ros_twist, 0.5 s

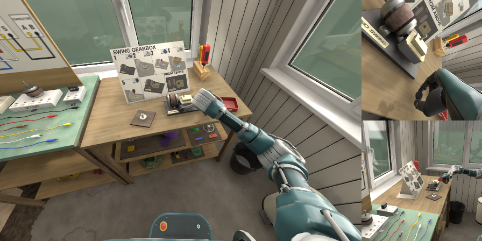R 616 -132 780, 8 -37 -92, 99 8 5, 7, tips 15 30 124, 16 60 125, 6 44 64, -10 42 56, -22 41 51. Base. Camera 131 -2 1272, 65 1 -76, 1 -100 0

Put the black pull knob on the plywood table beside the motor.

twist: {linear: {x: 0.000, y: -0.005, z: 0.012}, angular: {x: 0.72, y: 0.07, z: 0.00}}
gripper: {position: 0.000}
thumb: {thumb_x: 0.002, thumb_y: 0.001, thumb_z: 0.002}
index: {index_x: 0.000, index_y: 0.000, index_z: 0.000}
middle: {middle_x: 0.000, middle_y: 0.002, middle_z: -0.001}
ring: {ring_x: 0.000, ring_y: 0.003, ring_z: -0.002}
little: {little_x: 0.000, little_y: 0.000, little_z: 0.000}
cmd_vel: {linear: {x: 0.000, y: 0.000}, angular: {z: 0.000}}
